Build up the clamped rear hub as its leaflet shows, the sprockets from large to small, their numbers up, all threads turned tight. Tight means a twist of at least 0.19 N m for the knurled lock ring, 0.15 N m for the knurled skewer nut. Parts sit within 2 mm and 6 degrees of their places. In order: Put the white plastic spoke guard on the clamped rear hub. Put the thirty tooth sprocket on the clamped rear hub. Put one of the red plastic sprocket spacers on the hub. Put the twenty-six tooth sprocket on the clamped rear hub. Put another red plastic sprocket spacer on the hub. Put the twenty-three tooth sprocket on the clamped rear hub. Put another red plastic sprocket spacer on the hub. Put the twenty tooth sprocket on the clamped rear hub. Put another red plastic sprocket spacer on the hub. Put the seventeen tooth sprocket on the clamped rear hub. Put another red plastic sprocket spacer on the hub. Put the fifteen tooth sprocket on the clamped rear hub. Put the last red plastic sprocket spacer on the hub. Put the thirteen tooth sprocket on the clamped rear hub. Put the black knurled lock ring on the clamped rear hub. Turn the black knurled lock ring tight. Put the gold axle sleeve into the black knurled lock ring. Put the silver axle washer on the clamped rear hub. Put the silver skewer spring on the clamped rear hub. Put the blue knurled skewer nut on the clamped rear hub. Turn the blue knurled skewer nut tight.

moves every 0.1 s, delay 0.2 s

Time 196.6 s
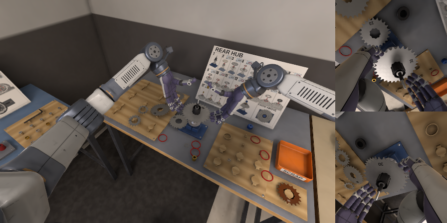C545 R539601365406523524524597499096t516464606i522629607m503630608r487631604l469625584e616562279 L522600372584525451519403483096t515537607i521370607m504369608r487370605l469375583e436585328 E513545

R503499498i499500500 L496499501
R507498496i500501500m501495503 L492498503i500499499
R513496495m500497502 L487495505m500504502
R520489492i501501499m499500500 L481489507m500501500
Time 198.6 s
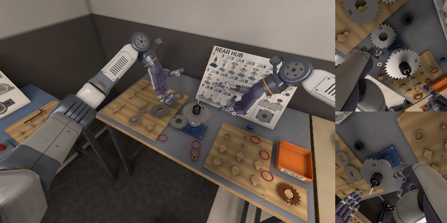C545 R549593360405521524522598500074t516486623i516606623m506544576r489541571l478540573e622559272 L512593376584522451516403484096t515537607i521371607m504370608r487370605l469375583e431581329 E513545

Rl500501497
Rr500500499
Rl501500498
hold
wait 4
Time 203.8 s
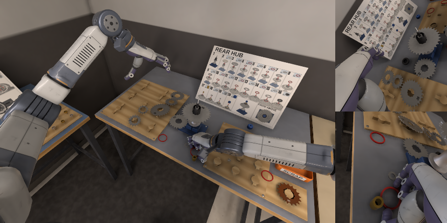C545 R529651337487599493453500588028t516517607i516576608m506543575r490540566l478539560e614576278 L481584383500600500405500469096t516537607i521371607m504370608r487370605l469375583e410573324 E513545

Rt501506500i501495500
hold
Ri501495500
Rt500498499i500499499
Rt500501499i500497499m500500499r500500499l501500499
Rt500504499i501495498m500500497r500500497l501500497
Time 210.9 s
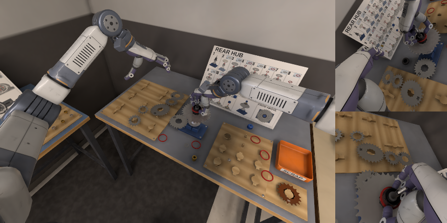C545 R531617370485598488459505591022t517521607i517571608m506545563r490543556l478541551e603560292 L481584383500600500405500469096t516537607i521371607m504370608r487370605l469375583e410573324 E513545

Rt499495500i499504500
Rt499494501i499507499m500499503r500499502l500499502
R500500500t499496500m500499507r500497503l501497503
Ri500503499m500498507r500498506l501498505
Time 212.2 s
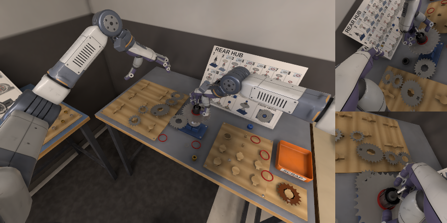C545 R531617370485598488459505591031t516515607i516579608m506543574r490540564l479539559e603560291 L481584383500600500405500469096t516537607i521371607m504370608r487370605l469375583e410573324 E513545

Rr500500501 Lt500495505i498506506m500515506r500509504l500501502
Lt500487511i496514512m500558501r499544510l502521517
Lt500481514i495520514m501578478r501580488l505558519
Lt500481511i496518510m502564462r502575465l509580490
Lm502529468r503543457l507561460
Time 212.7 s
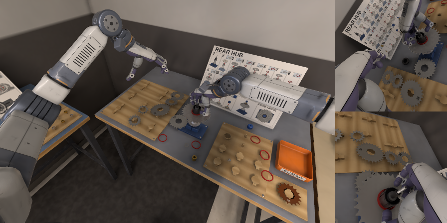C545 R531617370485598488459505591031t516515607i516579608m506543574r490540566l479539559e603560291 L481584383500600500405500469096t515528614i518379616m504410614r487399614l470388595e410573325 E513545

Ll504527459
Lm500502494
Lr500500494l501500494
Lm500501498
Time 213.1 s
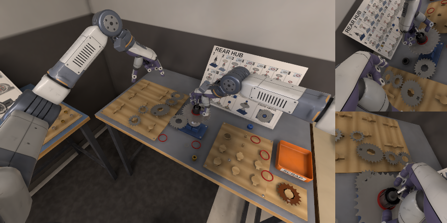C545 R531617370485598488459505591031t516515607i516579608m506543574r490540566l479539559e603560291 L481584383500600500405500469073t515513623i515394623m506455578r490460572l478461566e410573324 E513545

hold
hold
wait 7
R500493500 L502518503498488500500t500485502i500517501
R499484500 L504537506497476499500t500483499i500518499
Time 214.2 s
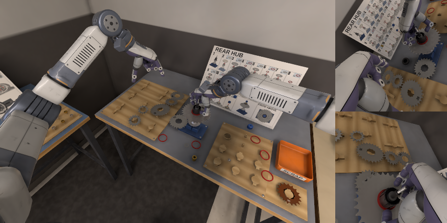C545 R531617370485598488459505591031t516515607i516579608m506543574r490540566l479539559e603560291 L481584383500600500405500469072t515512623i515394623m506456575r490460567l479461560e410573325 E513545

R499470500e501481501 L505549507496469499500t499485497i500515495
R501461499 L505547507496468498500t500490491i501514483e494519490
R510458494502499499500 L506547507496467499500t500488484i501511485
R521464487504499499500 L506546507496468499500t501489486i500505491
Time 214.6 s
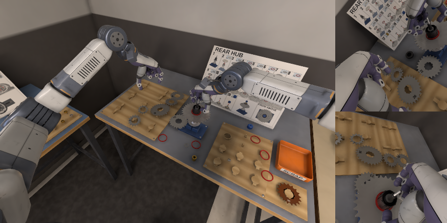C545 R531613370485598488459505591031t516515607i516579608m506543574r490540566l479539559e603556292 L482593385501600497414499450049t516498624i515411624m506456575r490460567l479461560e408579322 E513545

R534476479506499499500 L507547505496469499500t500495492i500502498
R543483474508499499500 L506547506496468498500t499501500i500501499
R547490471510498499500 L506547507496468498500t500497501i501507498m500500498r500500498l500500499
R547496469510498499500 L505544506496470499500t500499499i500501499m500500499r500500499
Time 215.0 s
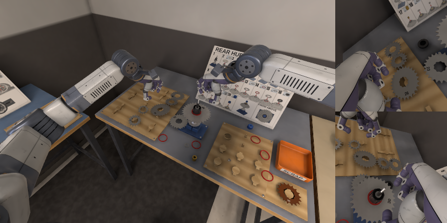C545 R538597365487599493458501591031t516515607i516579608m506543574r490540566l479539559e611549285 L485615388506599492448496414029t516483607i516423608m506456575r490460567l479461560e409587319 E513545

R547502470510498499500 L504528504498480500500t501495498i501504499m500500499r500500498l500500499
R548507470510498498500e531507447 L502512502499491500500t500500499i499497501m500500501r500500501l500500501
R547511470509498498500e528507444 L500501501t500500499l500500501
R543512472508499499500e521507447 Lr500500501
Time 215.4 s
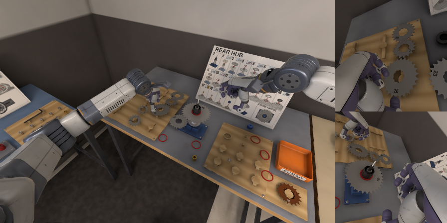C545 R555595355488599505456491589031t516515607i516579608m506543574r490540566l479539559e627551265 L487630390511599490482492402026t516482608i517426607m506456573r490460566l479461559e415595317 E513545

R528508482506499499500 Li500499500
hold
hold
hold
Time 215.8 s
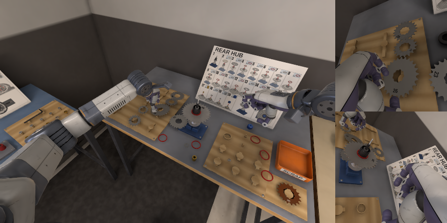C545 R574599343490598518454479586031t516515607i516579608m506543574r490540566l479539559e635553246 L487631390512599490486492401026t516482606i516424608m506456574r490460566l478461560e415595318 E513545

R500500501
L502507500
L503522503
L504531504500499500500
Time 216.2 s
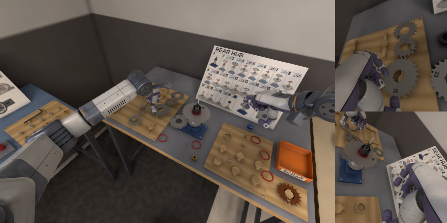C545 R574599343491598518454479586031t516515607i516579608m506543574r490540566l479539559e636553245 L487632390512599490486491401027t516482606i516424608m506456574r490460566l478461560e415595317 E513545

L503529504
L503521502
L502515500
L501511499
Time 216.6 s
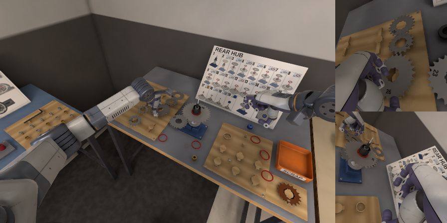C545 R574599343491598518454479586031t516515607i516579608m506543574r490540566l479539559e635553245 L488640391511599490486491401027t516482606i516424608m506456574r490460566l478461560e418599316 E513545

L500507499
L500504500
L500501500
hold
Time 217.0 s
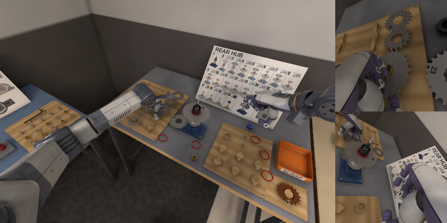C545 R574599343491598518454479586031t516515607i516579608m506543574r490540566l479539559e635553245 L489646391512599490487492401027t516482606i516424608m506456574r490460566l478461560e418600315 E513545

hold
L500501500t501490500i501510500
Lt500498500i500503500r500500499l501500499
Lt501496499i501505498m500500497r500500497l501500498
Lt500497498i500503498l501500497
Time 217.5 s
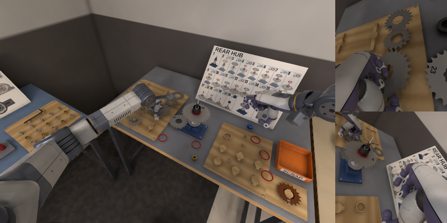C545 R574599343491598518454479586031t516515607i516579608m506543574r490540566l479539559e636553245 L489646391512599490487492401020t516478606i517429608m506456574r490460566l478461560e418601315 E513545

Lt500495499i500504499m500500497r500500497
L500500500t500494499i501505499m500500497r500500497l500500497
Lt500493499i501507499m500500497r500500497
Lt500492498i501508498m500500497r500500497l500499498
Li501509497m500500497r500499498l501499498
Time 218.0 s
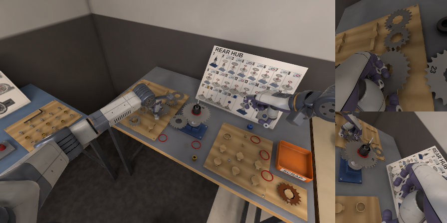C545 R574599343491598518454479586031t516515607i516579608m506543574r490540566l479539559e636553245 L489646391512599490487492401020t517478606i517429607m506456571r490460563l479461556e419601315 E513545

Lt501490497m500500497r500499498
hold
Lt501489496i502510496m500499498r500499498l500499498
hold
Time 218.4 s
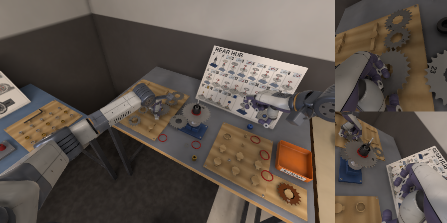C545 R574599343491598518454479586031t516515607i516579608m506543574r490540566l479539559e636553245 L489646391512599490487492401020t517477607i517429607m506456567r490459560l479460554e418601315 E513545

hold
L500499500t500489497i502511496m500500498r500499498l500499499
L500496500
L500491500
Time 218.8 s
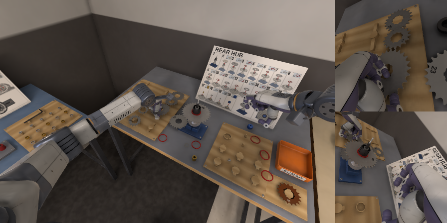C545 R574599343491598518454479586031t516515607i516579608m506543574r490540566l479539559e636553245 L489646391512599490487492401020t517477606i517429607m506455565r490459558l479459552e418601315 E513545

L500485500
L500480500
L500479500
L500486500e497492504
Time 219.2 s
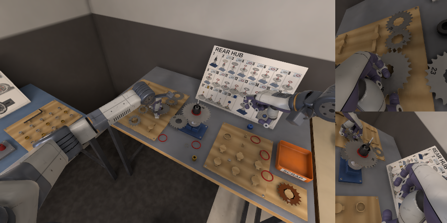C545 R574599343491598518454480586031t516515607i516579608m506543574r490540566l479539559e636553245 L489644391512599490487491401020t517477607i517429608m506455563r490458556l478458551e418600315 E513545

hold
hold
L501500500
hold
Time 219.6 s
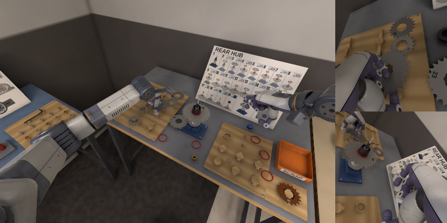C545 R574599343491598518454479586031t516515607i516579608m506543574r490540566l479539559e635553245 L489638391512599490487492401020t517477607i517429608m506456563r490458556l478458551e417597317 E513545

hold
R484495505492509506500 L489485494502500500500
R466491511484517511500 L479471488503499501500
R454488515480521514500 L471464485503498502500
R452489515480522514500 L472466483502498502500
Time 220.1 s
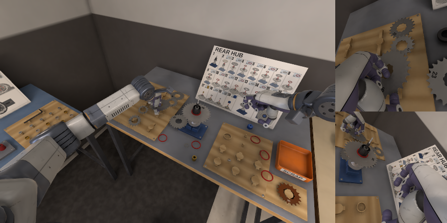C545 R572599344489598515458481589031t516515607i516579608m506543574r490540566l479539559e634553247 L488636390512599491486492401020t517477607i517429608m506456563r490458556l478458551e415597317 E513545

R454491514481522513500e476490543 L474469478503498502500
R455493513482521513500e473490542 L478476473504498502500e471491486
R459496512481521513500 L488497468504497502500e477498484
R462498511480522514500 L498517467503497502500
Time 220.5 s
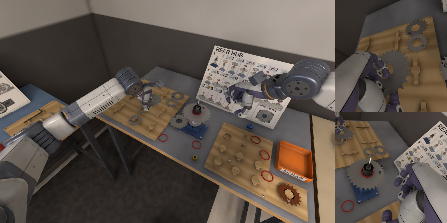C545 R556595348473596497484499599031t516515607i516579608m506543574r490540566l479539559e627550265 L478624385510599495489496401020t517477607i517429608m506456563r490458556l478458551e404593313 E513545

R462502511480522514500 L508534468502498502500
R460501513480522514500 L513536472503499502500
R458501513481522514500e470500528 L514538474503499502500
R456501512480522514500 L513537475503498502500i502512495m500499500r499499499e506519488
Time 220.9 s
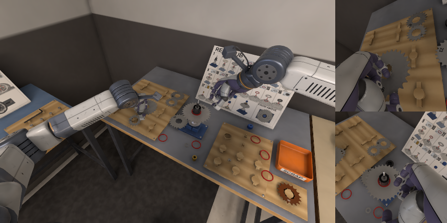C545 R538593353452586483512525596031t516515607i516579608m506543574r490540566l479539559e617549280 L474625373507600501493501400020t517477607i517429608m506456563r490458556l478458551e397594307 E513545

R456502511480522514500 L508528483
R456502511480522514500 L505518491
R460505510481522514500 L501515497
R464505509481522514500 L501513499
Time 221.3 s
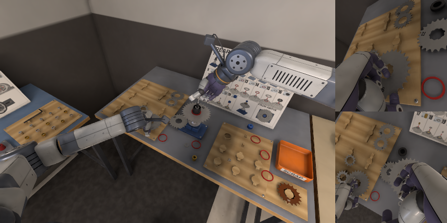C545 R518593359428567480532558575031t516515607i516579608m506543574r490540566l479539559e604549291 L479641362504600505495505400020t517477607i518429608m506455563r490457556l478458551e399602302 E513545

R469510507480523514500 L500510500
R473516505480522514500 L500506500
R478526504481522514500 L500503500
R483537503481522514500
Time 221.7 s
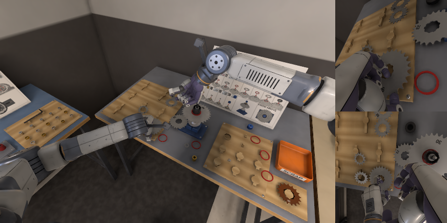C545 R502595363412546489537581544031t516515607i516579608m506543574r490540566l479539559e594555297 L480646361504600505495505400020t517477607i518429608m506455563r490457556l478458551e399604300 E513545

R490545500480522514500
R497545499481521513500 L500499500
R500530498488514509500e503521494
R501512499
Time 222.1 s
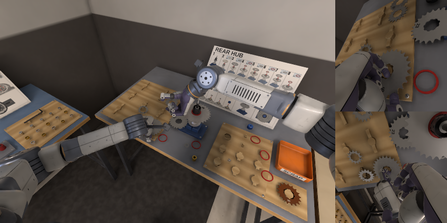C545 R494605365405529505530594514031t516515607i516579608m506543574r490540566l479539559e590567298 L480647361504600505495505400020t517477607i518429608m506455563r490457556l478458551e399604300 E513545

hold
hold
hold
R500500500500500500500 Lt500495498i501506497
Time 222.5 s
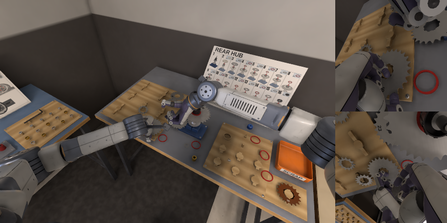C545 R494615365404520517520598496031t516515607i516579608m506543574r490540566l479539559e591572296 L479647361504600505495505400020t517477607i518429608m506455563r490457556l478458551e399604300 E513545

Lt500501500i500501500
Lt500502500i500498500
Lt499504501i499495500
Lt498504500
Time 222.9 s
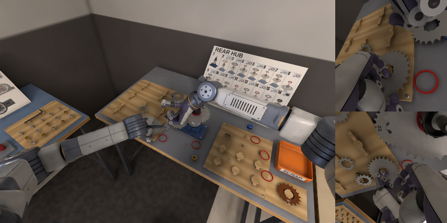C545 R494615365404521517520598496031t516515607i516579608m506543574r490540566l479539559e591572296 L479647361504600505495505400020t517477607i518429608m506455563r490457556l478458551e399604300 E513545

Lt499503500m500501503r500502502l500501502
Lm500502507r500501504l501502503
Lm500502507r501503505l501502506
Lm500501507r500501506l500501504
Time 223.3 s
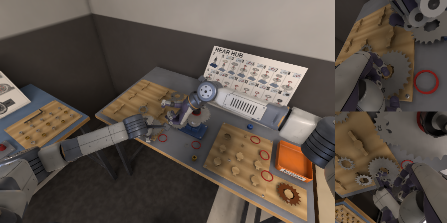C545 R494615365404521517520598496031t516515607i516579608m506543574r490540566l479539559e591572296 L479647361504600505495505400027t516481607i517424608m506455565r490458557l478459552e399604300 E513545

Lm500500505r500500504l500500503
Li499500499r500499503l500500502
Lr500500502
Lr500500502l500500501
